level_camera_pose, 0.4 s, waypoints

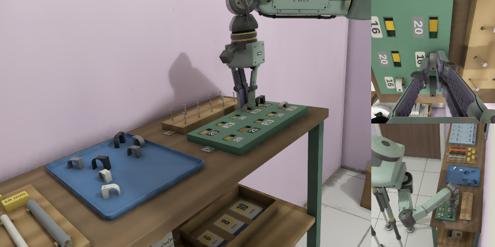R 136 222 755, 0 100 0, -69 0 72, 12. Base. Camera 268, -4 33 94, 99 13 0
R534556439500600500431500572012 B500500500

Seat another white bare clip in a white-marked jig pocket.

R534557439500600500431500572007
